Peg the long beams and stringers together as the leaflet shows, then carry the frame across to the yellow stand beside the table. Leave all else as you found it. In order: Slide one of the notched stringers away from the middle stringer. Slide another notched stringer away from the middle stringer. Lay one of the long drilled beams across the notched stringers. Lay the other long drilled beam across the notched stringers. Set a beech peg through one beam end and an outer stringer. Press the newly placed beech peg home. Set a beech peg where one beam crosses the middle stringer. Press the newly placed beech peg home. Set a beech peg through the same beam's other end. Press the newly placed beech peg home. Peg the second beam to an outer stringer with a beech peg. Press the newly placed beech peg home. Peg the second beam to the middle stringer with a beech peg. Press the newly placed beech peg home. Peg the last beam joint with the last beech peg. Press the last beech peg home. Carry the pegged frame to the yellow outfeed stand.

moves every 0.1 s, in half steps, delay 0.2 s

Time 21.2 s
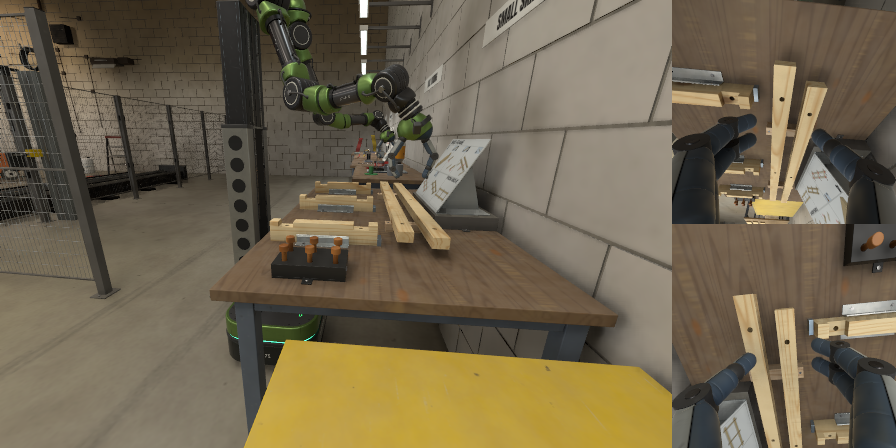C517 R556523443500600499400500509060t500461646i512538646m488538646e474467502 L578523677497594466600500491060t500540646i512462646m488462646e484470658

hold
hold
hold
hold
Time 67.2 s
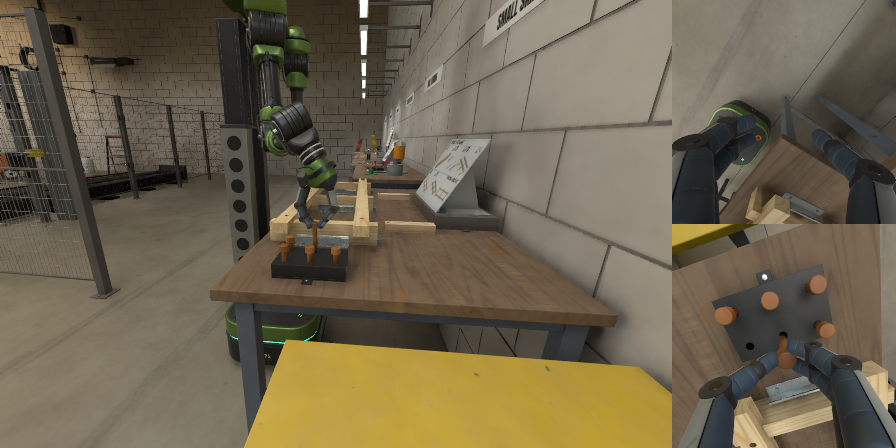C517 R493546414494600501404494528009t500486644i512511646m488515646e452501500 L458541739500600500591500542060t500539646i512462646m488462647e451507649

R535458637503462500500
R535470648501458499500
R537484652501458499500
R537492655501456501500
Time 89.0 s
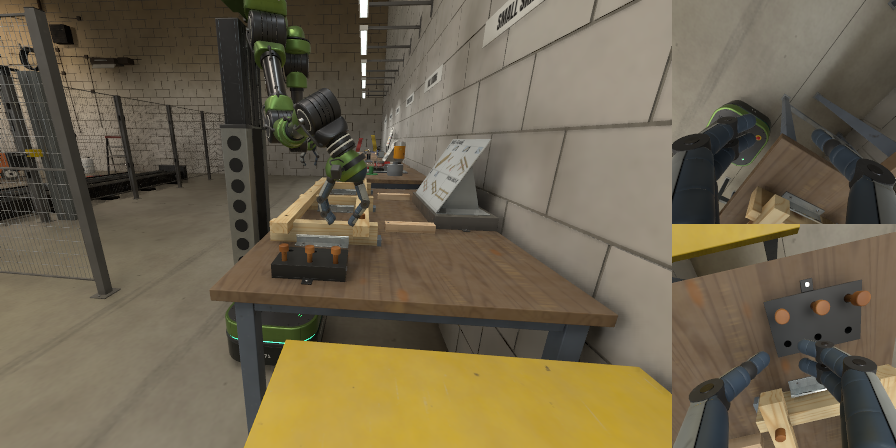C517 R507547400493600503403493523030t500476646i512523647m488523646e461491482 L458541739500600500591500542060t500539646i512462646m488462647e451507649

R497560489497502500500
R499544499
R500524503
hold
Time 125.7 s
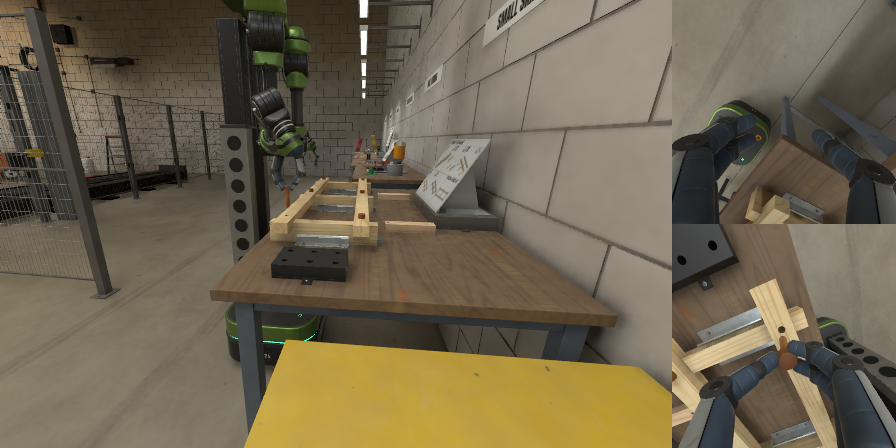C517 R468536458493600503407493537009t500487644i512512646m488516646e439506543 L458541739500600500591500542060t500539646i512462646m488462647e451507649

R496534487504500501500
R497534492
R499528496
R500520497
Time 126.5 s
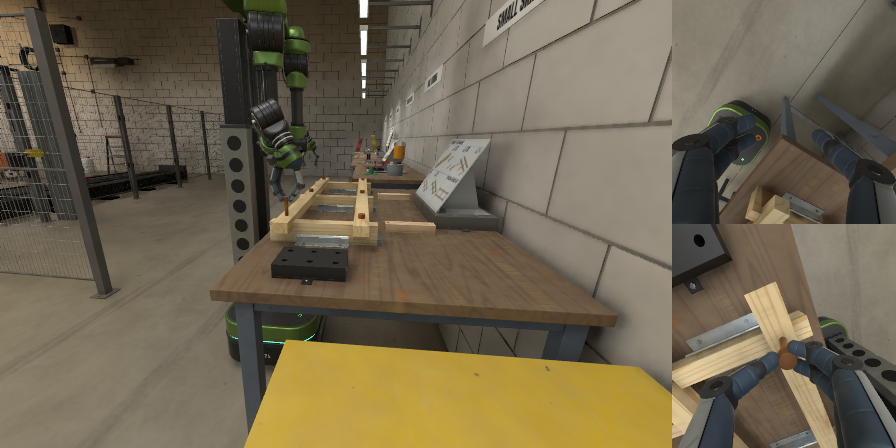C517 R468543456492600505407491537009t500487644i512512646m488516646e440506542 L458541739500600500591500542060t500539646i512462646m488462647e451507649

R499514501
R499530501
R497542500
R499550499
R499552499
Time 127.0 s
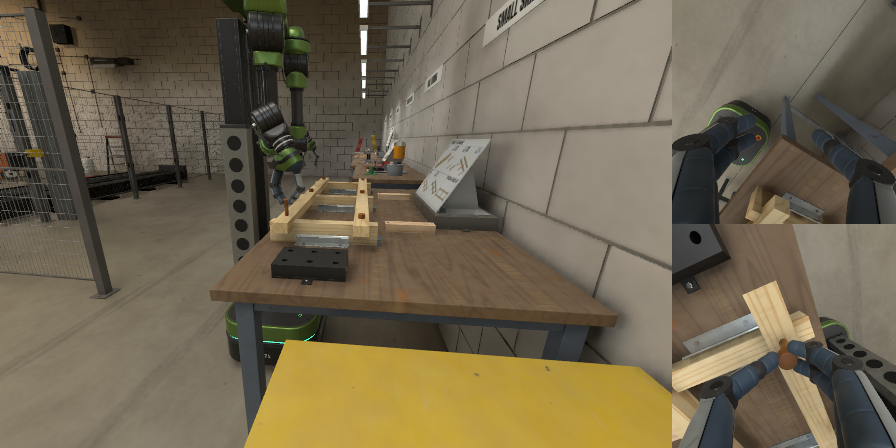C517 R468547456492600505407491537009t500487644i512512646m488516646e439506543 L458541739500600500591500542060t500539646i512462646m488462647e451507649

R500548500
R499542501t500521490m500477489
hold
hold
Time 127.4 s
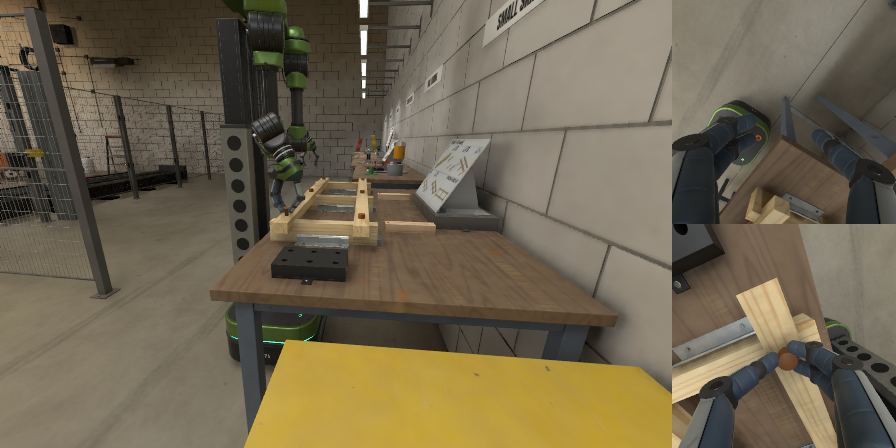C517 R468553456492600505407491537009t500487644i512512646m488516646e439506543 L458542740500600500591500542060t500539646i512462646m488462647e451507649

hold
R499506499t500516493i500486494m500482492
R499502499t500506498i500495498m500494498
R499500499t500499500i500501500m500501500
R499498499t500498500i500502500m500502500
R499494499t500497500i500503500m500503500
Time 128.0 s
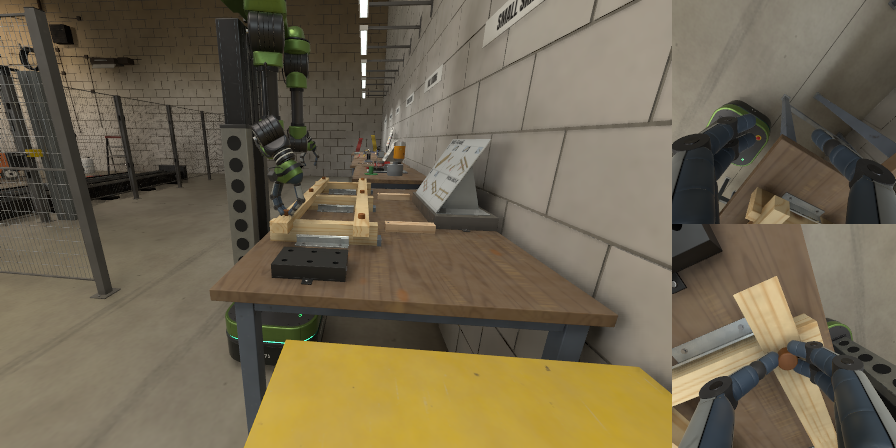C517 R468554456493600505407491537011t500487644i512513646m488517646e439506544 L458542739500600500591500542060t500539646i512462646m488462647e451507649

R499488501t500496500i500504500m500503500
R499476501497498500500t500493501i500509500m500506500
R499466501496498499500t500493501m500504500
R492462503m500501500
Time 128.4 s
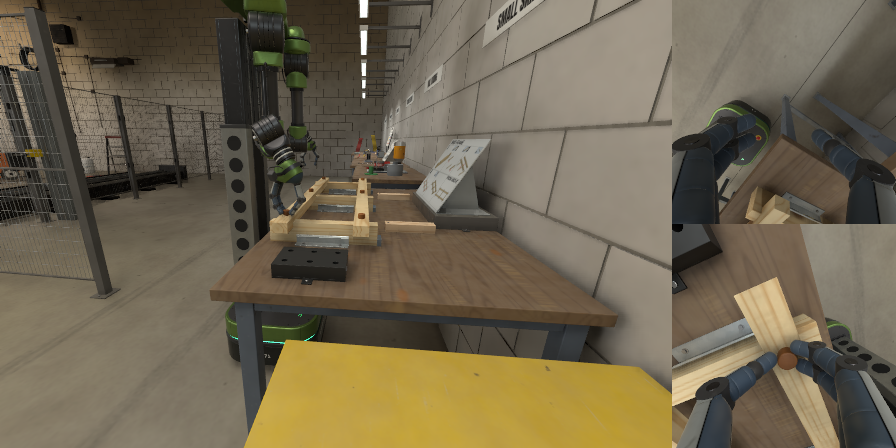C517 R468553456492600505407491537019t500482644i512517646m488520646e439506544 L458541739500600500591500542060t500539646i512462646m488462647e451507649

R482466507497500497500i500502500
R471482513
R466502515
R475522512
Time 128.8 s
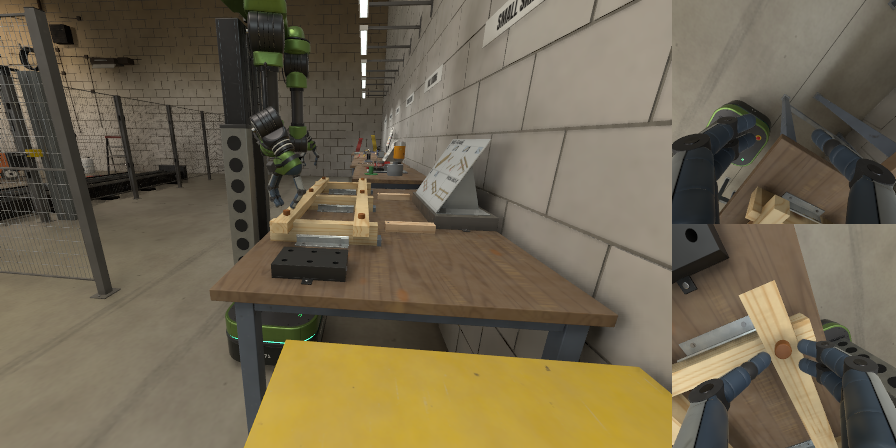C517 R466547457493600503407493536029t500477645i512523646m488523646e439506546 L458541739500600500591500542060t500539646i512462646m488462647e451507649

R486532506
R496532501m500501500
R497524500
R497520500t500498501
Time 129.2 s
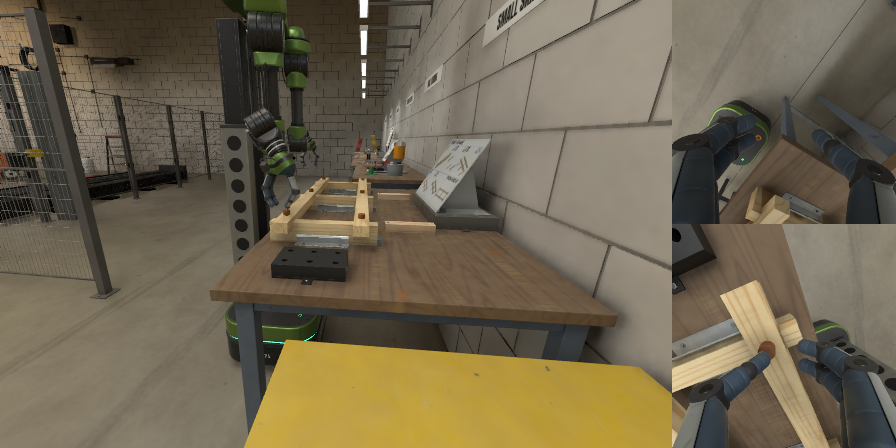C517 R462550459494600502407494536028t500477645i512523646m488522646e440505548 L458542739500600500591500542060t500539646i512462646m488462647e451507649

Rt500497502
hold
hold
R497504500t500485502i500509500m500509500 L510498490503504500500t500498500i500502500m500502500
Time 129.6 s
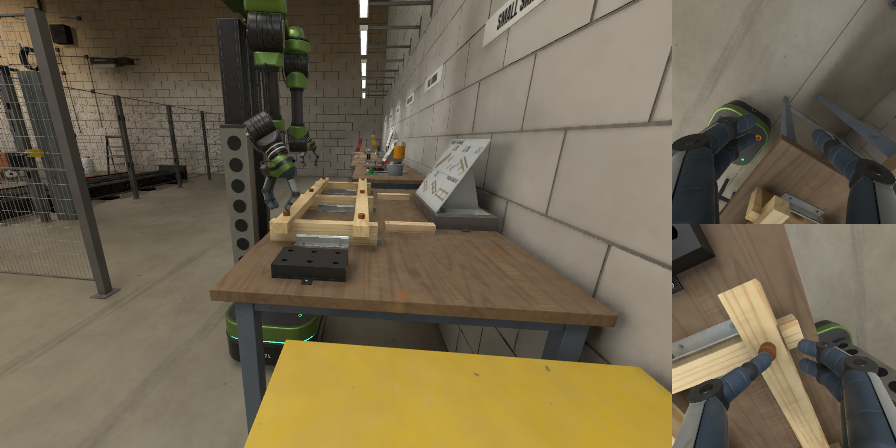C517 R462551459495600501407495536028t500478644i512523646m488523646e440505549 L458542740500600500591500542060t500539646i512462646m488462647e451507649

R497490500t500478502i500513500m500513500 L524498484503512500500t500492499i500506500m500506500
R506470500500496503500t500476501 L548498471506524500500t500497499i500503500m500503500
R518454501499490501500t500481500i500506500m500506500 L571496461508538500500t500501500i500501500m500501500
R541450506493476499500t500499499 L600498449513552498500i500499500m500499500
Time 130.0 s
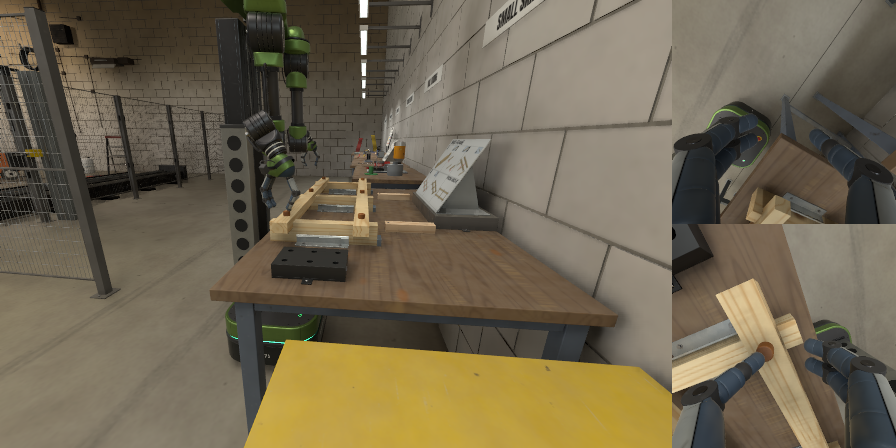C517 R462549459494600502407494536056t500460646i512534646m488534646e440506549 L461542737500600501593499536052t500534645i512465646m488465647e451507647

R565460513490462496500t500507500 L618500441517562497500
R589474517487446493500 L629500433517570494500m500499500
R604486519486436492500t500505500 L633500428517572494500
R612494519484432490500 L636500428515574493500
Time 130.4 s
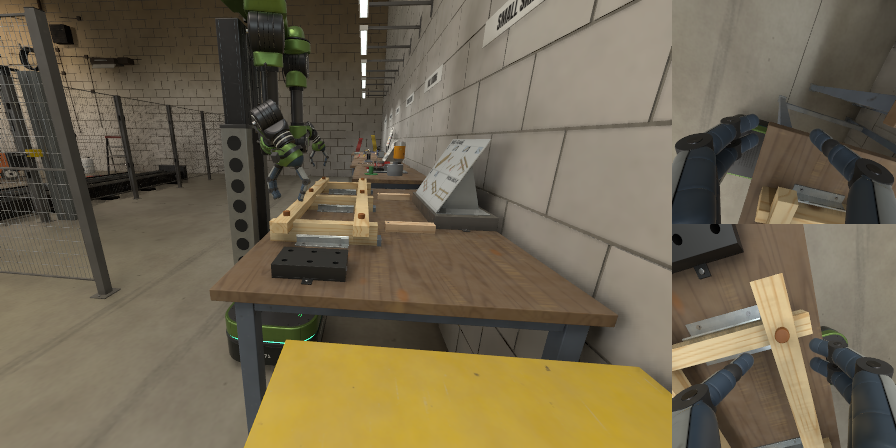C517 R472542461496600496402496517058t500460646i512535646m488536646e438506547 L480542728503599510600497503056t500537646i512465646m488465647e451507639

R616498521483430489500 L636500428515574493500
R618500522484428488500 L636500428515574490500
R618500522483428486500 L635500430514574488500
R618500522484428485500 L636500431513572487500
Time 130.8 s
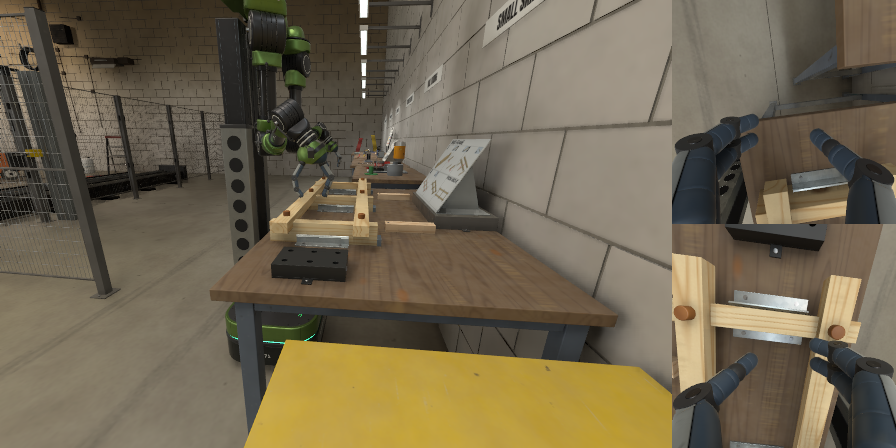C517 R492541464504599485403501477056t500462645i512535646m488536646e436506543 L503541716512598516592496460056t500537646i512465646m488464647e449507636

R616500521484428485500 L636500431513574487500
R618500519487428485500 L636500431513574487500
R618500519487428485500 L636500431511574486500
R616500518488428483500 L636500431510574484500
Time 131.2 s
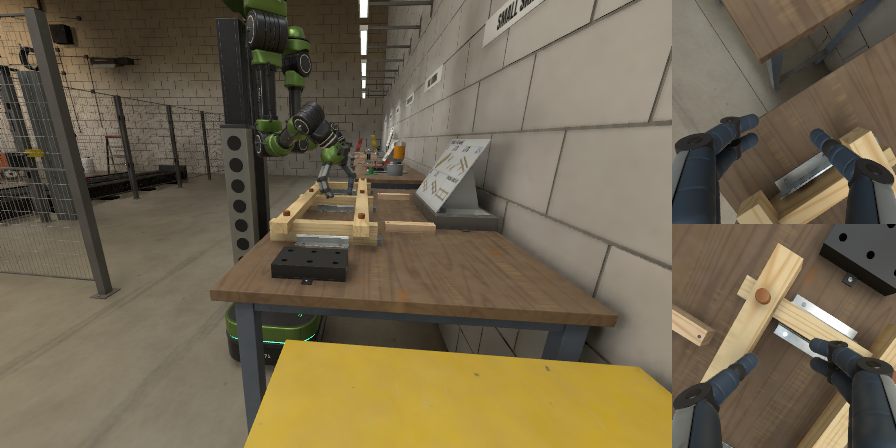C517 R512541467519596481422503438056t500462645i512535646m488536646e439507535 L527542703525595516566496425056t500537646i512465646m488464647e451507640

R615500519488428483500 L637500433510574484500
R613500518488428483500 L636500434510574484500
R611500518488430483500 L632504435508570483500
R599504515491438483500 L616514443507562484500
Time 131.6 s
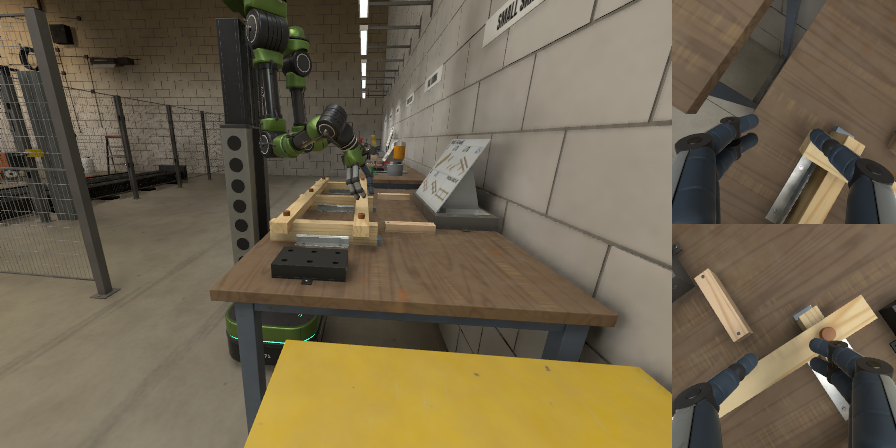C517 R533541470535593485455503411056t500462645i512535646m488536646e448507524 L550542691538592508527497404056t500537646i512465646m488464647e460506648

R584510514494448486500 L597526452504552487500
R557516510496464490500 L563530469503536491500
R533518507497478494500 L534530482501520496500
R513514504 L511520494500508497500
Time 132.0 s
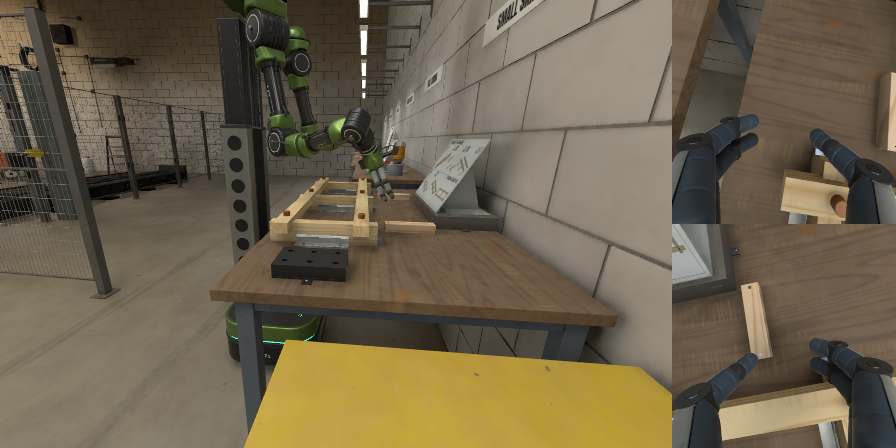C517 R549543472546589494486500401056t500462645i512535646m488536646e458504516 L568546682546589498495500400056t500537646i512465646m488464647e471504654

R503506500499496499500
hold
hold
hold
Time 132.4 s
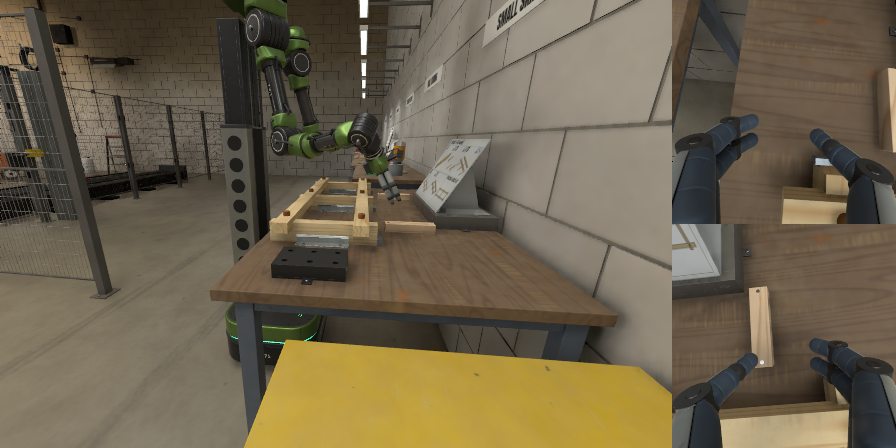C517 R551545473547588495491499400056t500462645i512535646m488536646e459504515 L570548681547588496491500400056t500537646i512465646m488464647e472504655

hold
hold
L499496499
hold
hold
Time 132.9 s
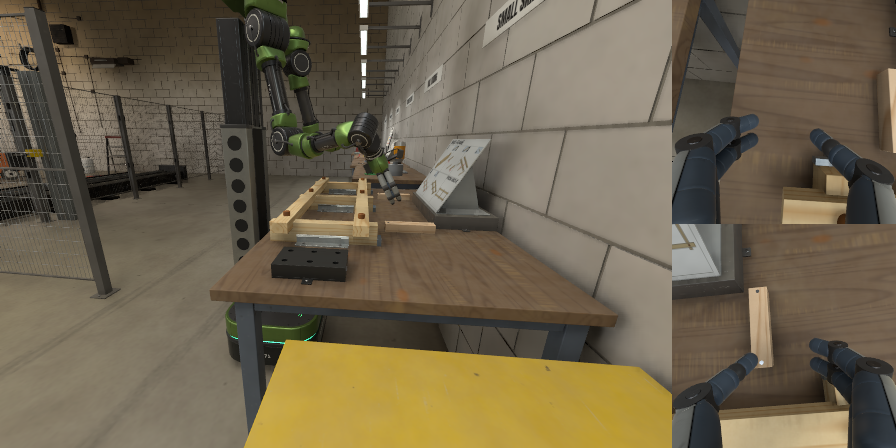C517 R551545473547588495491499400056t500462645i512535646m488536646e459504515 L570548681547588496492500400056t500537646i512465646m488464647e473504655

hold
hold
R499498501 B494497500
B482493501
L494496500 B469487501
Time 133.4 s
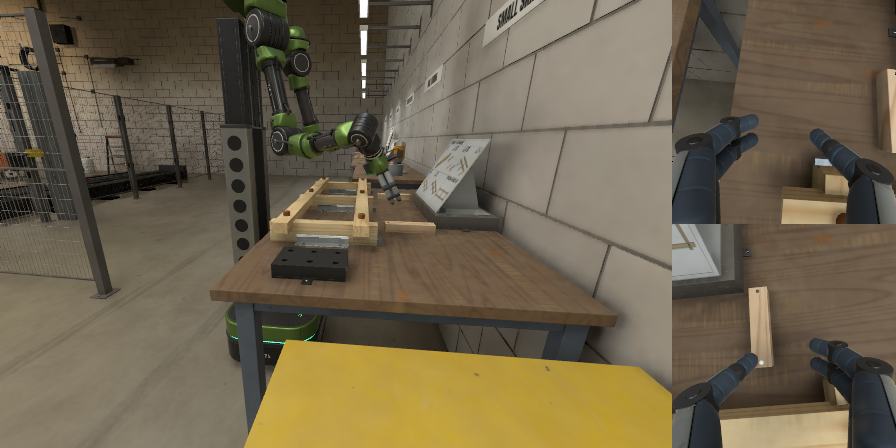C517 R551545472547588495491499400056t500462645i512535646m488536646e459504515 L570548680547588496492500400056t500537646i512465646m488464647e472504654

B458482501
B449478501
B443476501
B441475501
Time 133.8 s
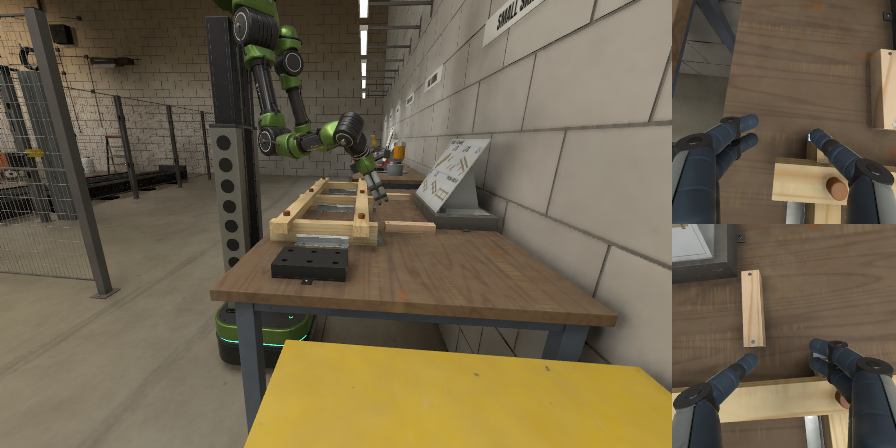C517 R534545468547588495491499400056t500462645i512535646m488536646e442504510 L552548676547588496492500400056t500537646i512465646m488464647e454504649

B441475501
B445476501
B451479501
B460483501
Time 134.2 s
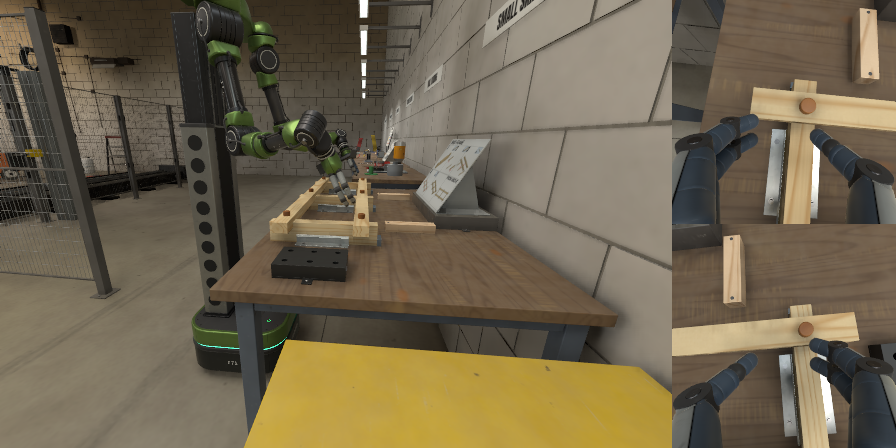C517 R509545460547588495491500400056t500462645i512535646m488536646e417504502 L527548668547588496492500400056t500537646i512465646m488464647e430504641

B470487501
B483492500
hold
hold
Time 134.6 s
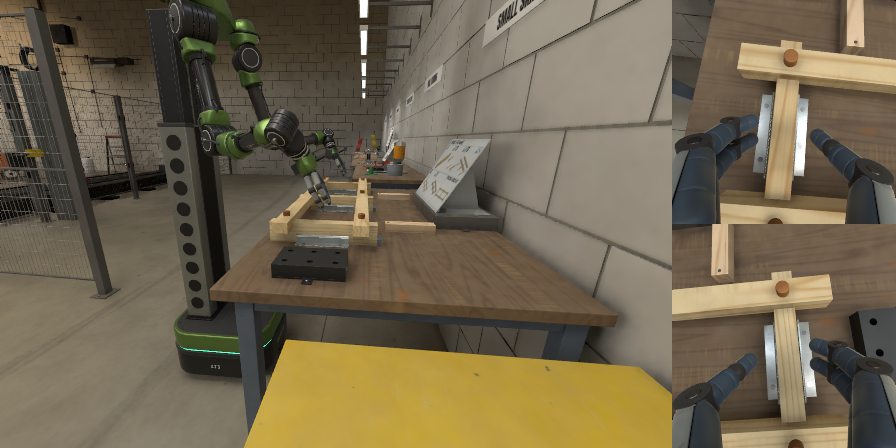C517 R495544455547588496491500400056t500462645i512535646m488536646e404504497 L512547663547588497492500400056t500537646i512465646m488464647e416504637

hold
hold
hold
R490496499501500499500
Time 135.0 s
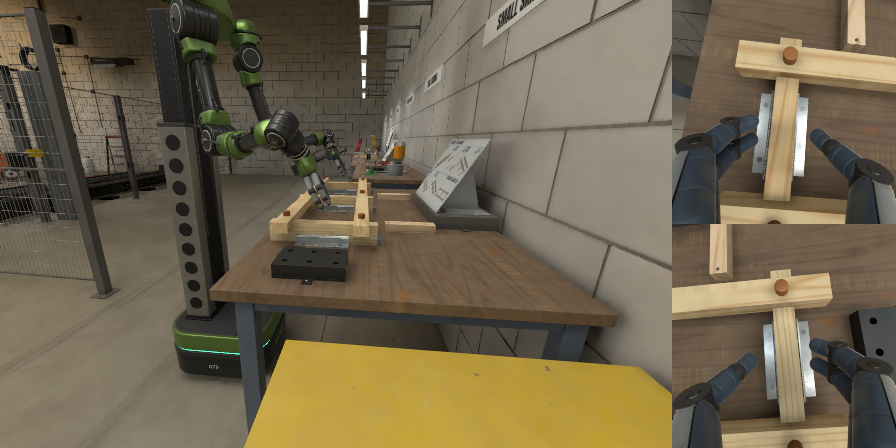C517 R497545456546588495491499400056t500462645i512535646m488536646e404504497 L514549664547588496492500400056t500537646i512465646m488464647e416504637

hold
hold
hold
hold
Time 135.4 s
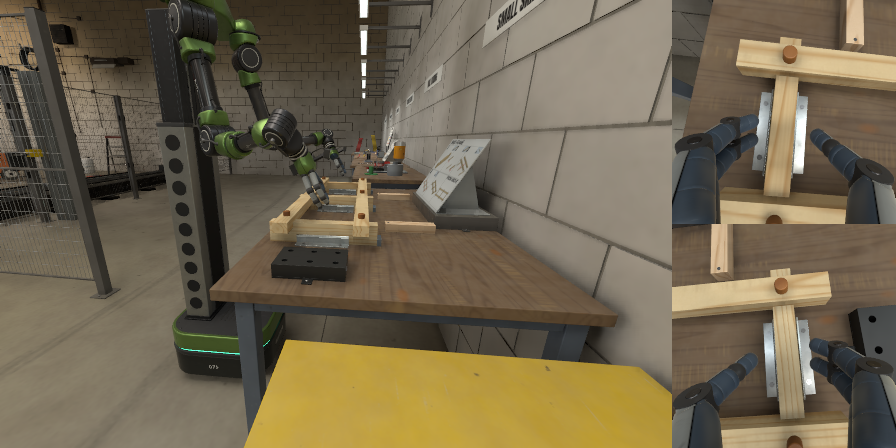C517 R496545455547588496491500400056t500462645i512535646m488536646e404504497 L513548663547588496492500400056t500537646i512465646m488464647e416504637

hold
hold
R494504500 L497504500
R493512499 L499512499500502500500
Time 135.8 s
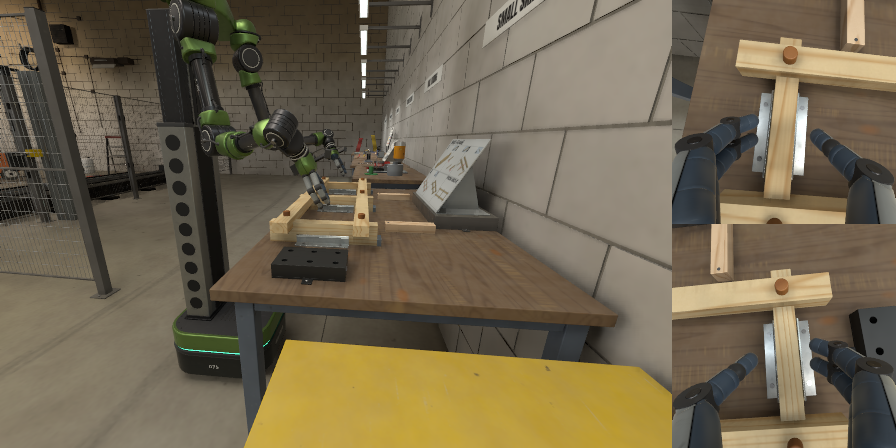C517 R496545455547588496491500400056t500462645i512535646m488536646e404504497 L513548664547588496492500400056t500537646i512465646m488464647e416504637

R493530499 L499526499
R493546499 L499538499
R494564500 L497554500
R494574500 L497562500
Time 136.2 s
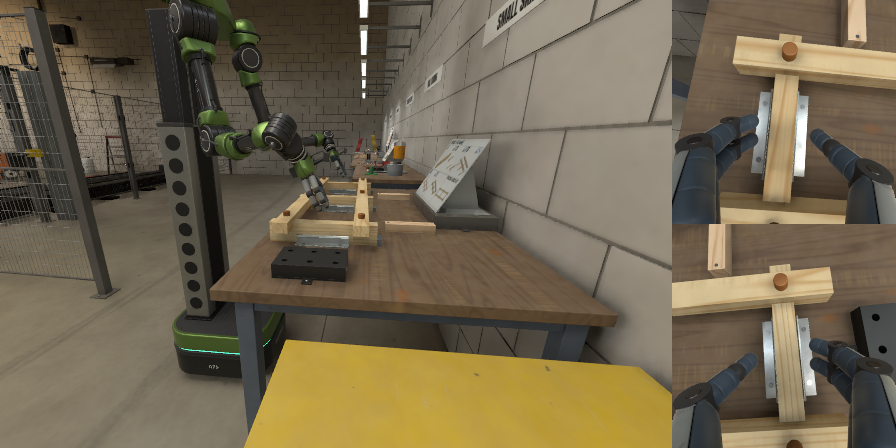C517 R495549455547588496491500400056t500462645i512535646m488536646e403504498 L513552663547588496491500400056t500537646i512465646m488464647e416504637

R497572500 L497560500
R497562500 L497550500
R499544499 L497536500
R497530500 L497524500
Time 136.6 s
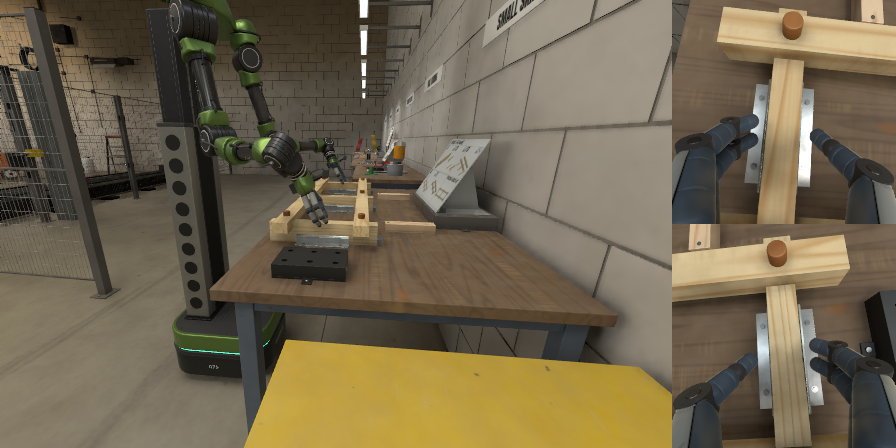C517 R495561455547588496491500400056t500462645i512535646m488536646e403504497 L513562663547588496491500400056t500537646i512465646m488464647e416504637

L500512500
R497506500
L499500499
hold
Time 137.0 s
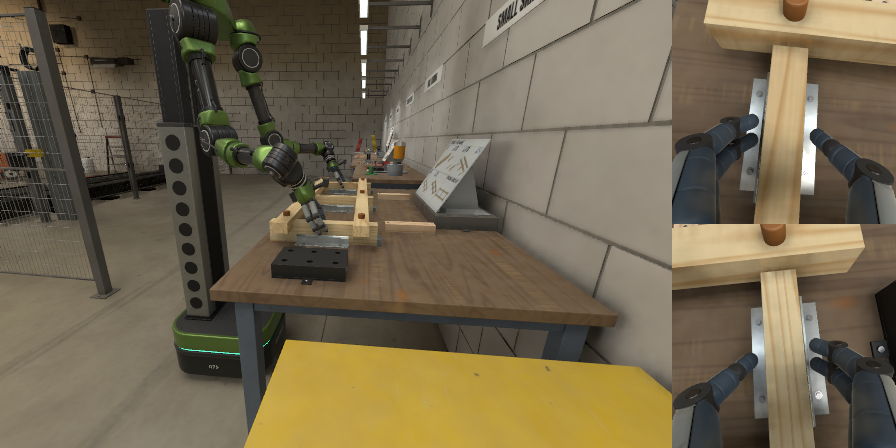C517 R495565455547588496491500400056t500462645i512535646m488536646e403504497 L513566663547588496491500400056t500537646i512465646m488464647e417503637

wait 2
R499498501
hold
R496498501
hold
R497498500
hold
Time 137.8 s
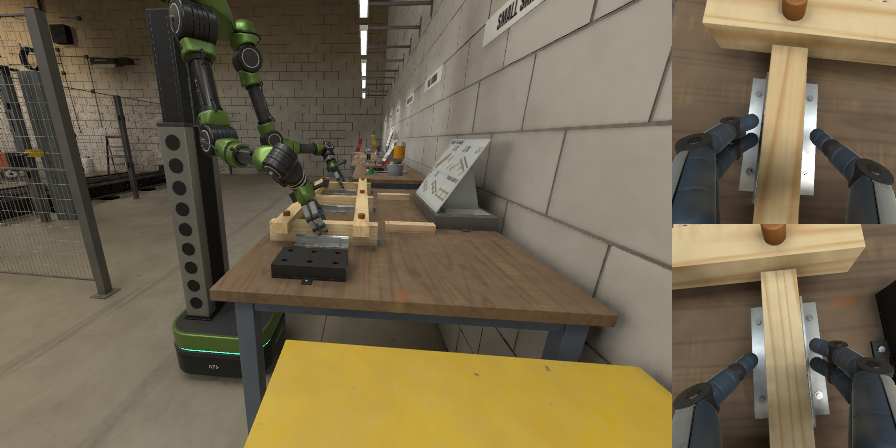C517 R495565455547588496491500400056t500462645i512535646m488536646e403504497 L513566663547588496491500400056t500537646i512465646m488464647e417504637

hold
Rt500505500i500495500m500495500 Lt500495500i500505500m500505500
hold
Rt500505500 Lt500495500i500505500m500505500
Rt500505500i500495500m500495500 Lt500495500i500505500m500505500
Rt500505500i500495500m500495500 Lt500495500i500505500m500505500
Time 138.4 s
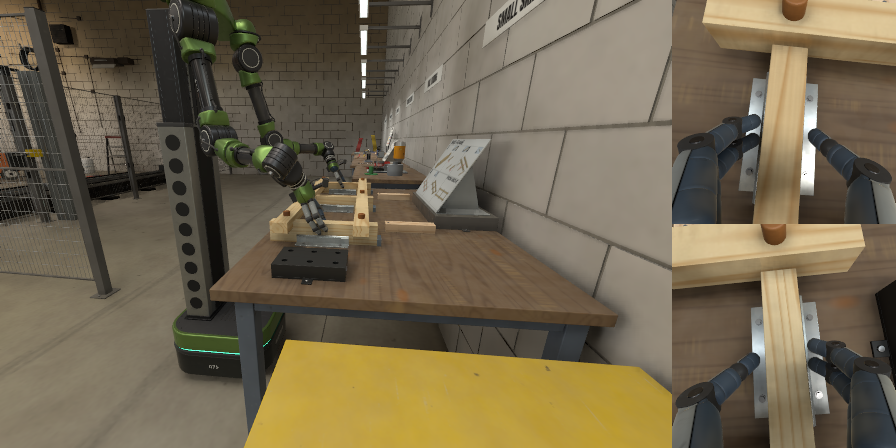C517 R495565455547588496491500400048t500466645i512532646m488532646e403504497 L513566663547588496491500400048t500533646i512468646m488468647e417504637

Rt500505500 Lt500495500i500505500m500505500
Rt500505500i500495500m500496500 Lt500495500i500505500m500505500
Rt500505500i500501500m500501500 Lt500495500i500499500m500500499
Rt500505500i500501500m500501500 Lt500495500i500499500m500499500
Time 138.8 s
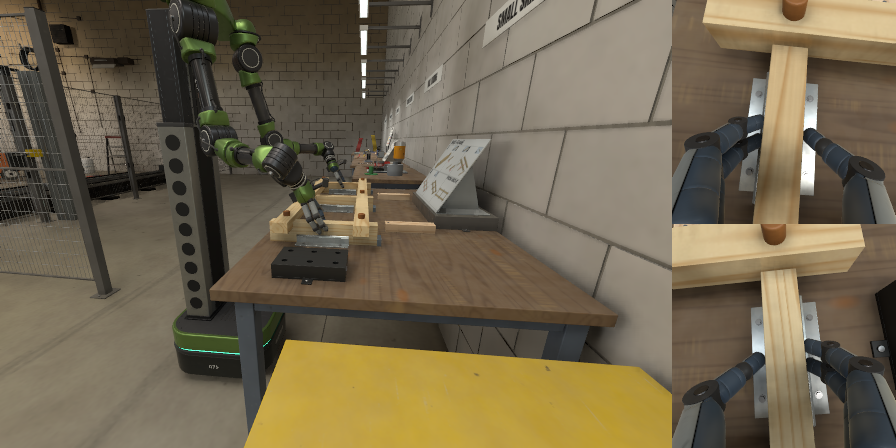C517 R495565455547588496491500400038t500472645i512528646m488528646e403504497 L513565663547588496491500400038t500528646i512473647m488473647e417503637

Rt500501500i500499500m500499500 Lt500495499i500505499m500505499
Rt500509497i500489498m500491498 Lt500486495i500515496m500514497
Rt500519492i500481495m500482495 Lt500477490i500522493m500522493
Rt500526488i500477492m500478493 Lt500474488i500523492m500523492
Li500523492m500523492
R497494500t500525489i500477492m500478493 L499496501
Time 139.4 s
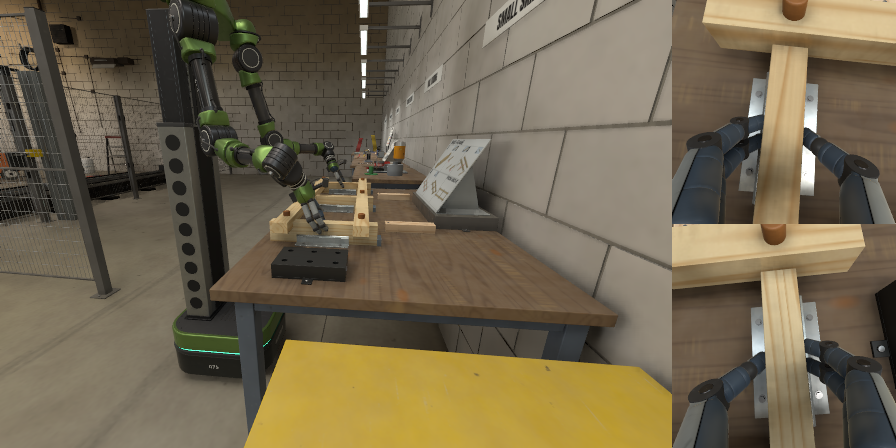C517 R495565455547588496491500400032t500477644i512526646m488526646e403504497 L513566663547588496492500400032t500523645i512474646m488474646e417504637

R497490500 L499490501
R497480500 L499480501
R497468500 L499468501
R497450500 L497450500
R497438500 L496438501
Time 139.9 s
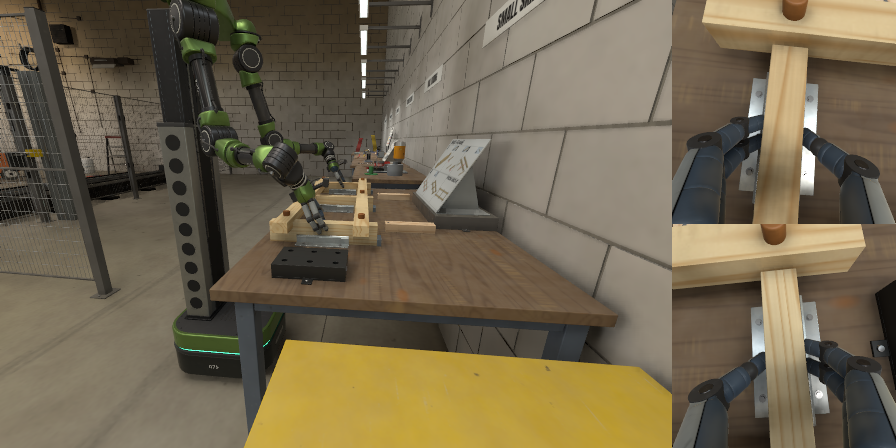C517 R495564455546588496491500400032t500477644i512526646m488526646e403504498 L514565663546589496492500400032t500523645i512474646m488474646e416504637

R494428500 L494434500
R494432500 L496440501
R494444500 L494444500
R497462500 L496456501
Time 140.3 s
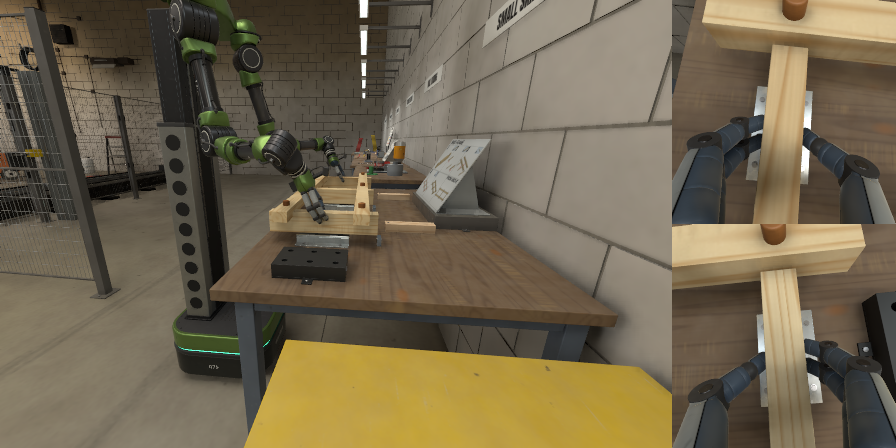C517 R495554455547588496491500400032t500477644i512526646m488526646e402504498 L513555663547588496492500400032t500523645i512474646m488474646e416504636

R497474500 L496470501
hold
hold
L494490500
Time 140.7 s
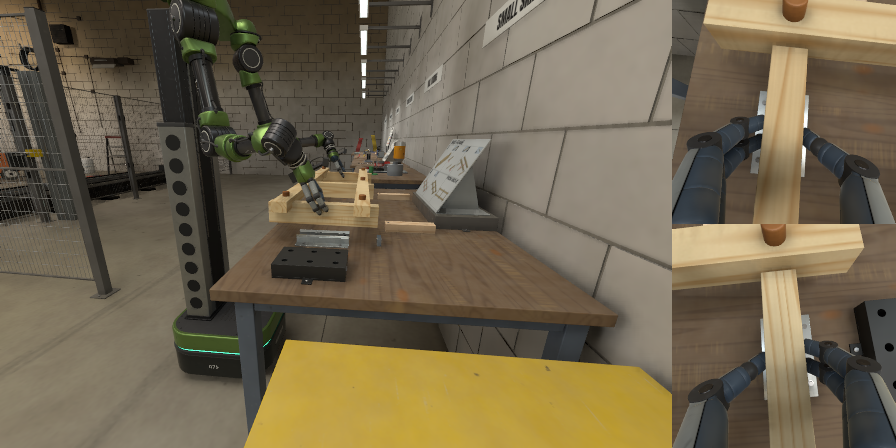C517 R495550455547588496491500400032t500477644i512526646m488526646e403504498 L513551663546588496492500400032t500523645i512474646m488474646e416504637

hold
hold
hold
hold
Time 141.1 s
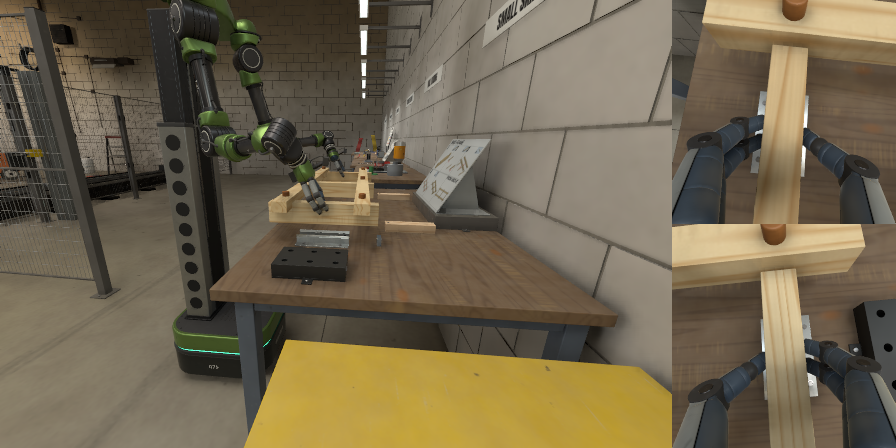C517 R495550455547588496491500400032t500477644i512526646m488526646e402504498 L513550663547588496492500400032t500523645i512474646m488474646e416504636

B500499500
B500493500
B500483500
B500472500
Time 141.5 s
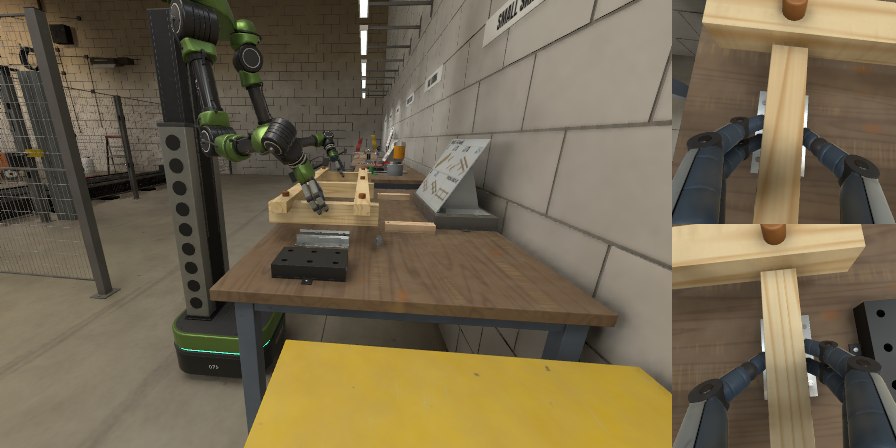C517 R495550455547588496491500400032t500477644i512526646m488526646e402504497 L513551663547588496492500400032t500523645i512474646m488474646e416504636

B500461500
B500452501
B500444501
B500439501
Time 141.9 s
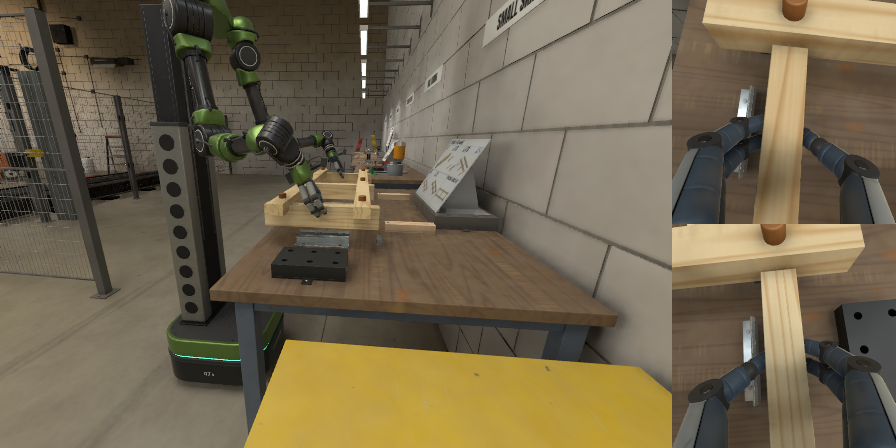C517 R494550440547588496491500400032t500477644i512526646m488526646e401504482 L512551648547588496492500400032t500523645i512474646m488474646e414504621

L496492501 B500435500
B500433501
B500432501
B500433501
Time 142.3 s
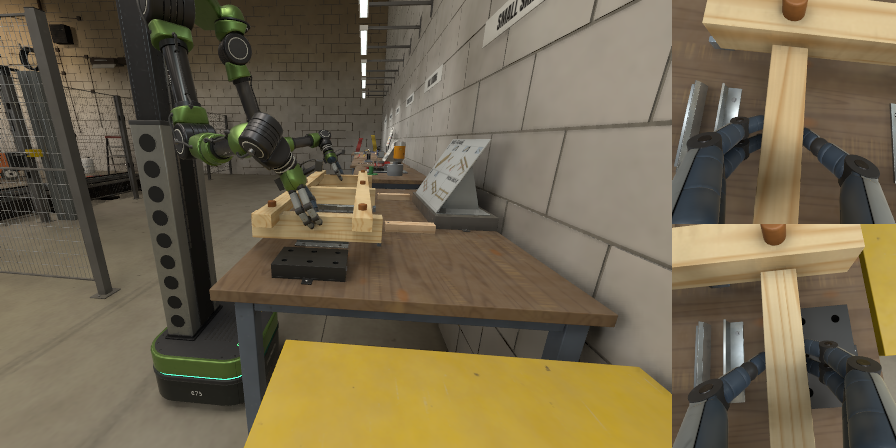C517 R492550413547588496492500400032t500477644i512526646m488526646e399504456 L510551622547588496492500400032t500523645i512474646m488474646e412504594

B500436500
B500442500
B500449500
B500457501
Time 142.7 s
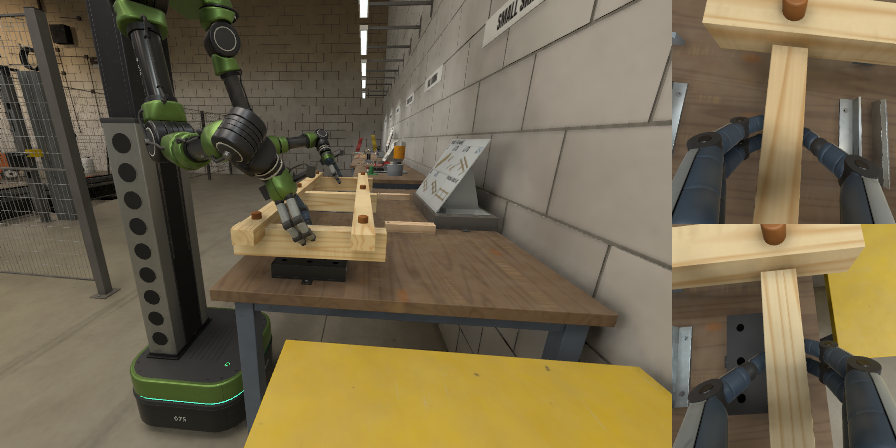C517 R489550386547588496492500400032t500477644i512526646m488526646e397504429 L507550594547588497492500400032t500523645i512474646m488474646e410504568

B500466501
B500477500
B500488500
B500493500
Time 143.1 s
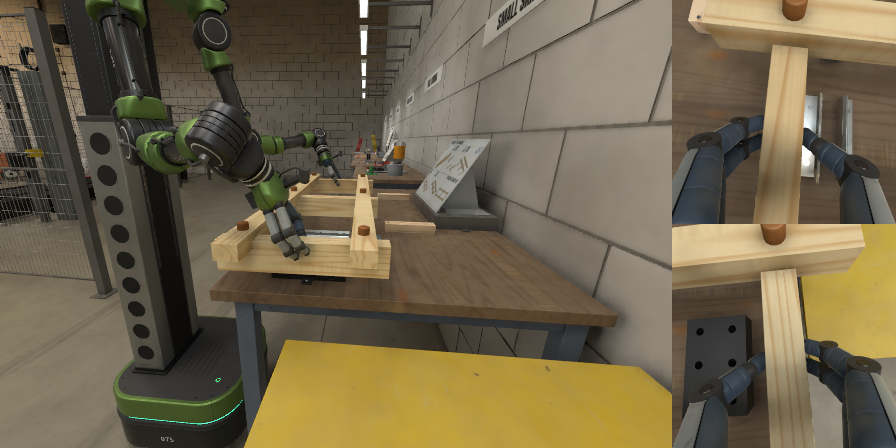C517 R488550372547588496492500400032t500477644i512526646m488526646e396504415 L506550580547588497492500400032t500523645i512474646m488474646e408504553

B500487500
B500474500
B500460500
B499449499
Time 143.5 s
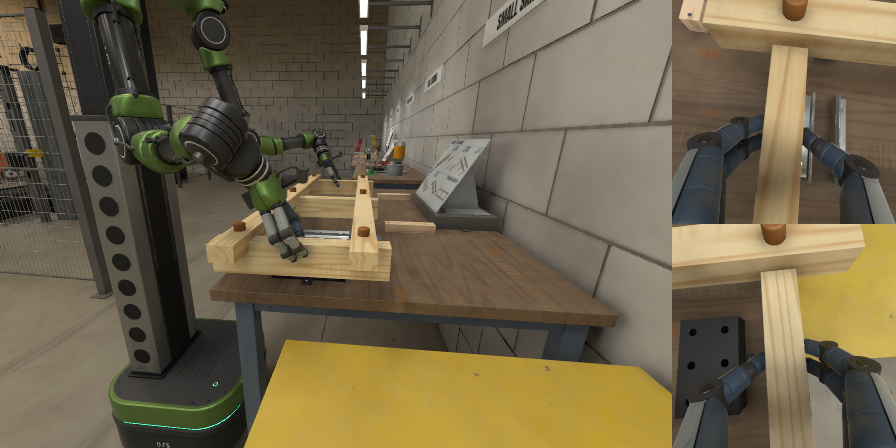C517 R488549368547588495492499400032t500477644i512526646m488526646e396504409 L506551577547588496492499400032t500523645i512474646m488474646e408504547

B499441498
B500438499
B500438499
B500441499
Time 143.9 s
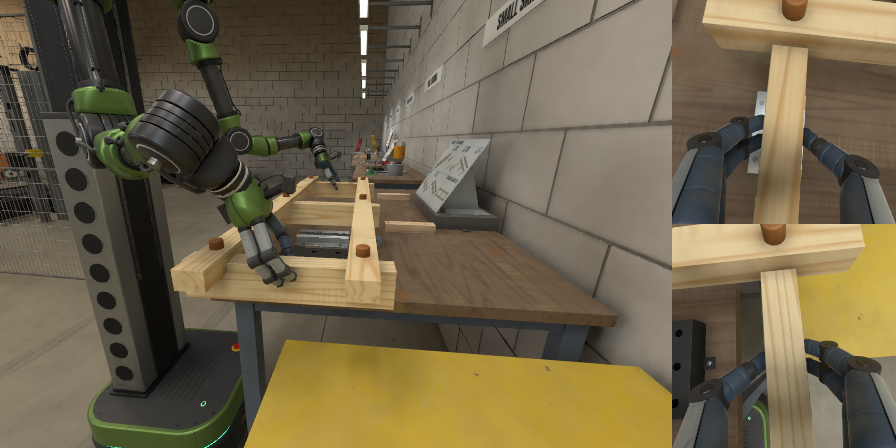C517 R485550342547588496491500400032t500477644i512526646m488526646e393504385 L504550550547588497492500400032t500523645i512474646m488474646e406504524

B500447499
B500456500
B500467500
B500480500
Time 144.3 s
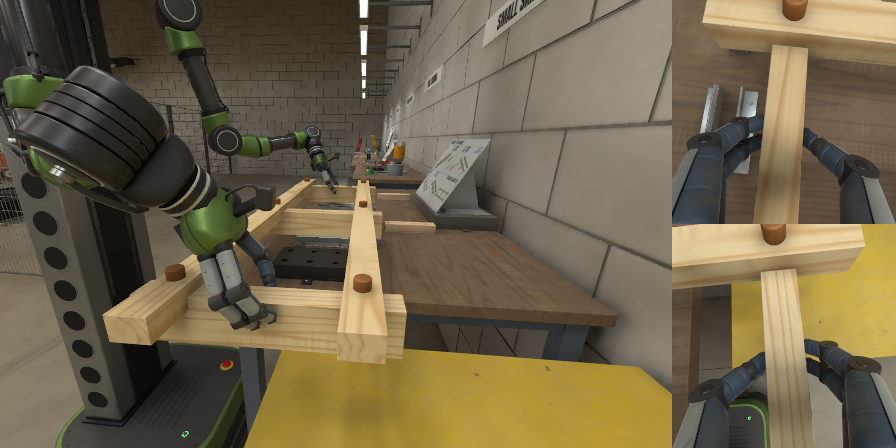C517 R484550320547588496491500400032t500477644i512526646m488526646e391504363 L502550528547588496492500400032t500523645i512474646m488474646e404504501

hold
hold
B500500500
B500497500
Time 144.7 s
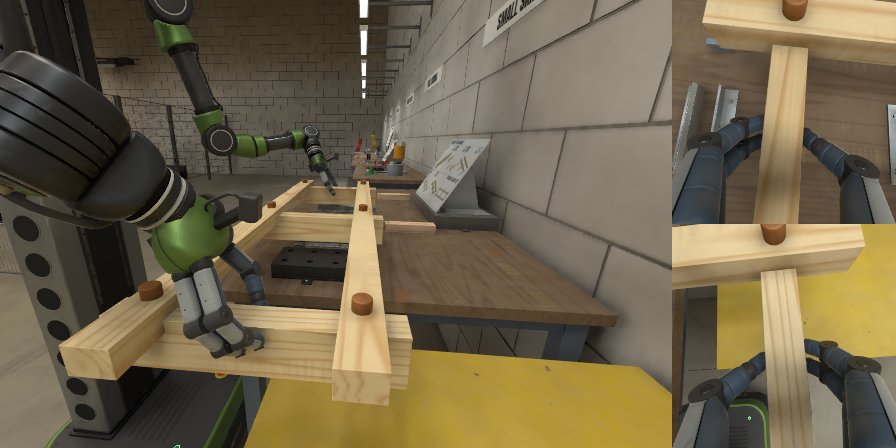C517 R483550315547588496491500400032t500477644i512526646m488526646e391504358 L502550523547588496492500400032t500523645i512474646m488474646e404504496

B500495499
B500494499
B500494500
B500493500
